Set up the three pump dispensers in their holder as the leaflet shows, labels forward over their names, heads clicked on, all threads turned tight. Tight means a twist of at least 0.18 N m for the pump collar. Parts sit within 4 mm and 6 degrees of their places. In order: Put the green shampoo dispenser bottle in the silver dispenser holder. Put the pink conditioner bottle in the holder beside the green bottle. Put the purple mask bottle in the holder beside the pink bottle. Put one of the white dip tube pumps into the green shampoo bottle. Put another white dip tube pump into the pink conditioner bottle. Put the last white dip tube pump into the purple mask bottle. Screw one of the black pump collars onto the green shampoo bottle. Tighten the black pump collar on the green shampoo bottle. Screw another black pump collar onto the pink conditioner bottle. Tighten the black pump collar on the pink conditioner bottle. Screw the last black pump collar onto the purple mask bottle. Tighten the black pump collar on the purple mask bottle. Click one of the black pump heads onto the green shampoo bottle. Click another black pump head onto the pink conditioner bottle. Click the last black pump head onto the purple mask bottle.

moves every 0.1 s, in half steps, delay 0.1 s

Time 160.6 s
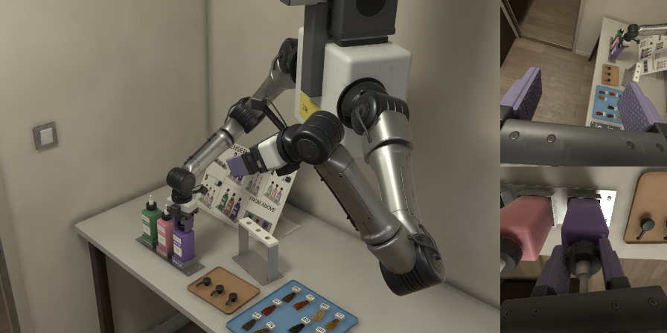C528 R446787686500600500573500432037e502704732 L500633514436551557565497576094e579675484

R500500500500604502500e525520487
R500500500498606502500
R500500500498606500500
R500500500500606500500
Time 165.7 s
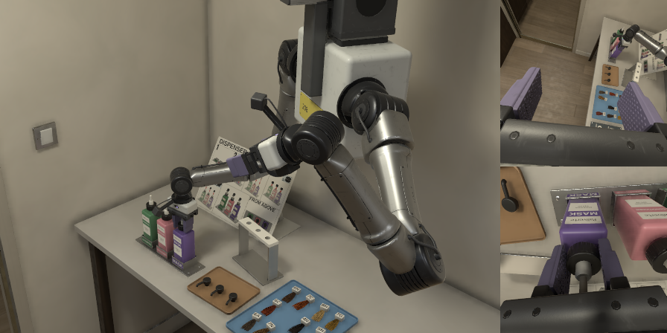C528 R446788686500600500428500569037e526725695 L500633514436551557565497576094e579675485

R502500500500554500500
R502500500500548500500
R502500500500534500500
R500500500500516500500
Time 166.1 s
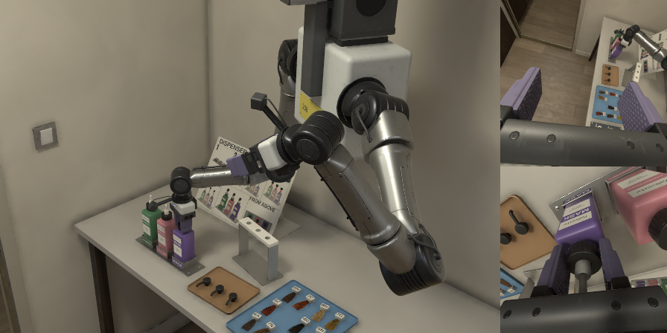C528 R446788686500600500454500589038e526726688 L500633514436551557565497576094e579675485

hold
hold
R500500498500502500510
R500500498500502500509
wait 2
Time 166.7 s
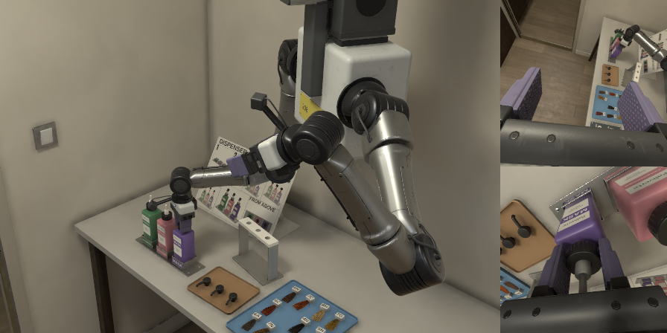C528 R446788686500600500455500590037e526726688 L500633514436551557565497576094e579675485

hold
hold
R500494502
R500482500e503502488
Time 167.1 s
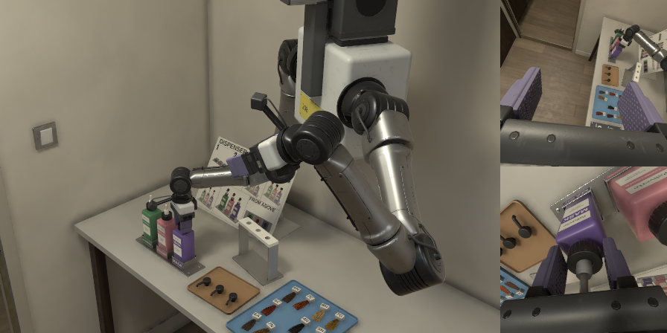C528 R446788686500600500456500590046e526726688 L500633514436551557565497576094e579675485

R502460498e509504479
R502434496500498502500
R506426492498498506500
R513434479495496510500
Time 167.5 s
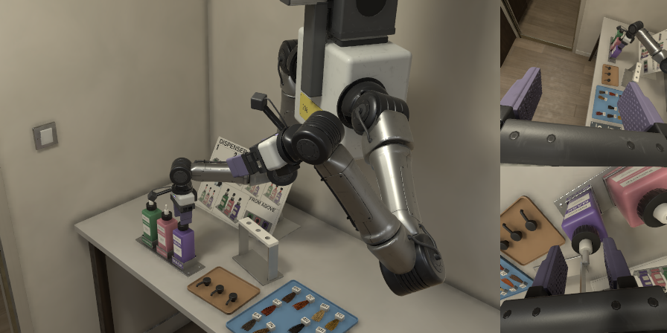C528 R446777685498600500455499589046e528727685 L500633514436551557565497576094e579675484

R522462463491494515500
R531494450489492519500
R537528440489490521500e567498482
R540556434487490521500e569496482
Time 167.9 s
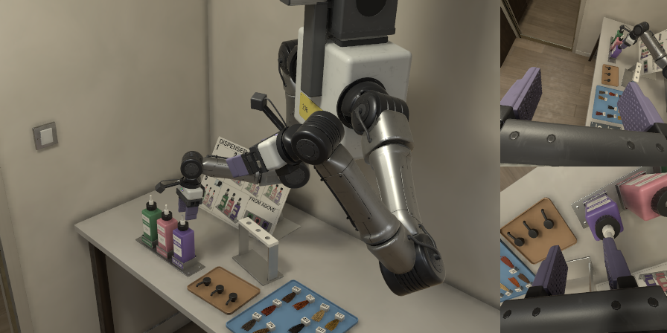C528 R453772674484598491450499587046e542727681 L500633514436551557565497576094e579675485

R538574436487490521500e563494480
R537586440487492519500e551494481
R531590448489494517500e535494486
R527594454489492517500e520498493
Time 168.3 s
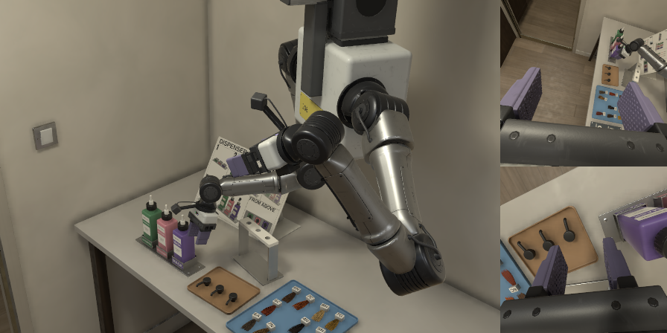C528 R460788663473595482445500584046e551727678 L500633514436551557565497576094e579675485

R524592463491494515500e504500498
R519588473493496510500
R509570481494496508500
R504546492496496506500
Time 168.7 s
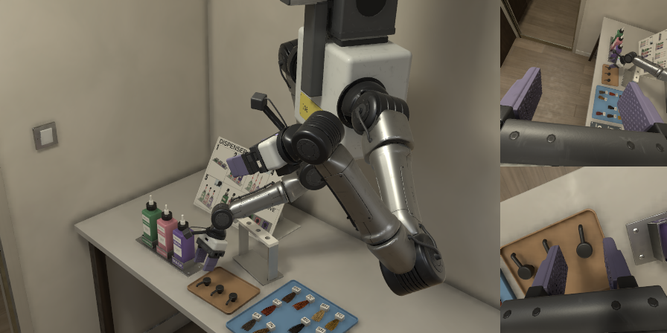C528 R465809655464590474442500581046e551727677 L500633514436551557565497576094e579675485

R502526500
R500510502498500500500
hold
hold
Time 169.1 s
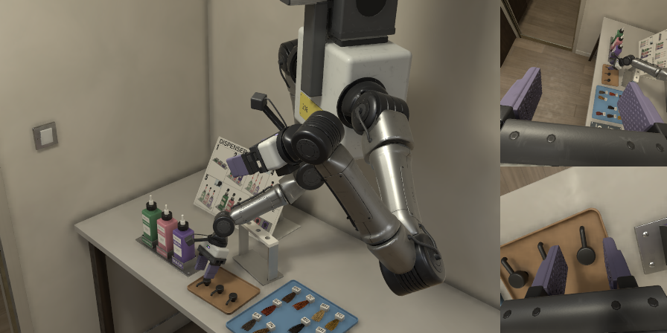C528 R465812655463589473441500581046e550727678 L500633514436551557565497576094e579675485

R500510500502500500494
R502522500
R502534498
R502542500
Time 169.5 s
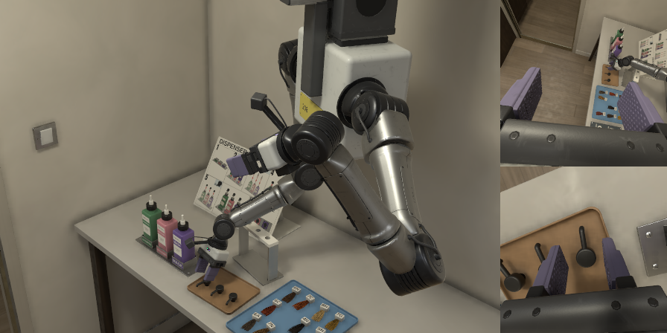C528 R465817654463589474441500581040e547727677 L500633514436551557565497576094e579675485

R500536500
R500522500
R500510500
hold
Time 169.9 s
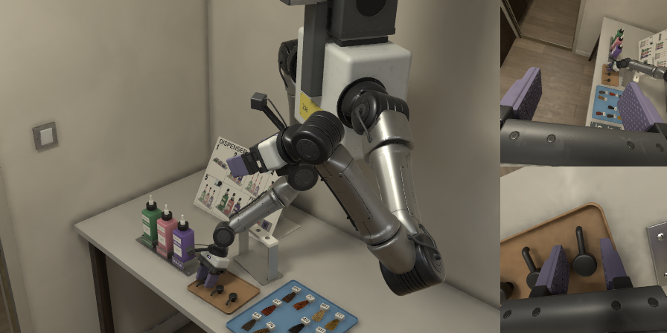C528 R465822654463589474441499581040e543727677 L500633514436551557565497576094e579675485

hold
hold
R500500500500500500476
hold
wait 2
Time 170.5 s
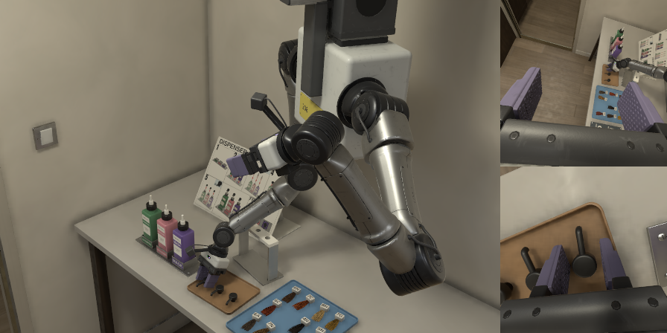C528 R465823654463589474441500581035e543727677 L500633514436551557565497576094e579675485

hold
hold
R500494500
R500480500
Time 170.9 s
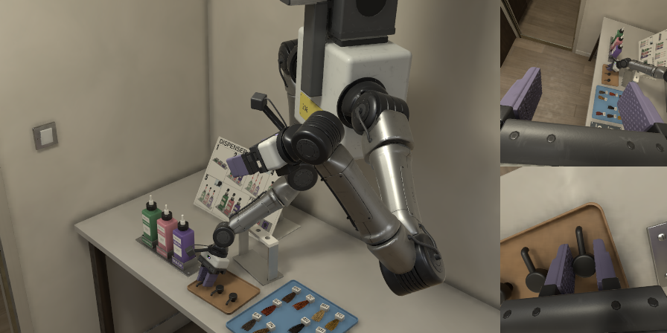C528 R465822654463589474441499581026e543727677 L500633514436551557565497576094e579675485

R500460498e530498504
R500440498
R490426499
R476416497498498500500
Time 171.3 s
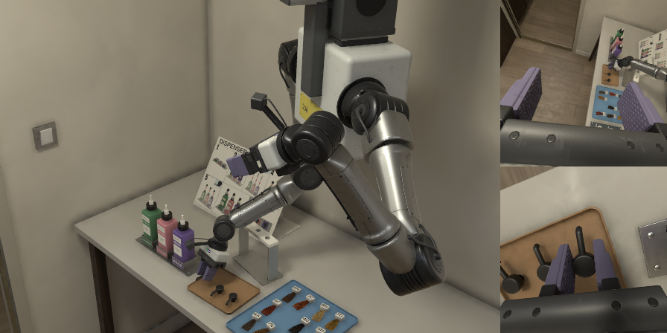C528 R465812654463589474441500581025e551727677 L500633514436551557565497576094e579675485

R456410506
R445410521500496500500e483502519
R436414536e466504534
R431420550500496500500
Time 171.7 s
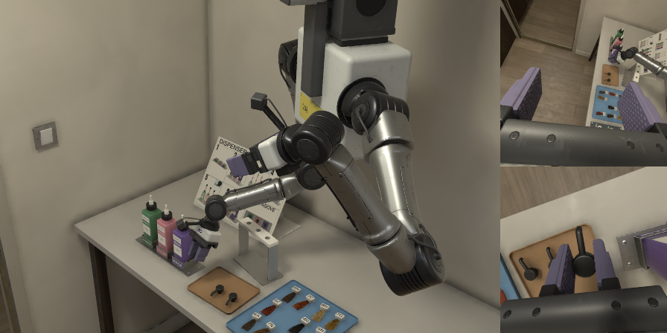C528 R455792657464589473439500579025e548727681 L500633514436551557565497576094e579675485

R429430558500496500500
R427438564500496500500
R428444572500496500500
R428448576500496500500e433492556
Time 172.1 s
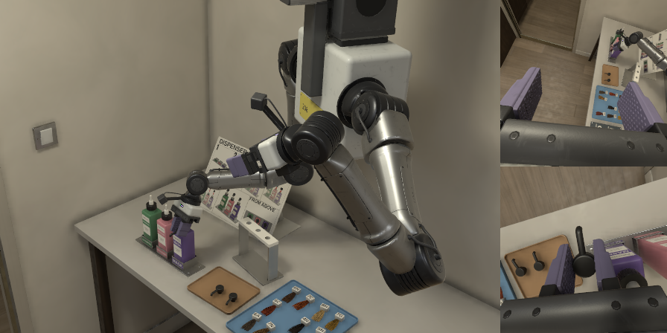C528 R442779668465589472437500578025e539727687 L500633514436551557565497576094e579675485

R430454580500496500500
R431460584500494500500
R435466586500494500500
R437472592
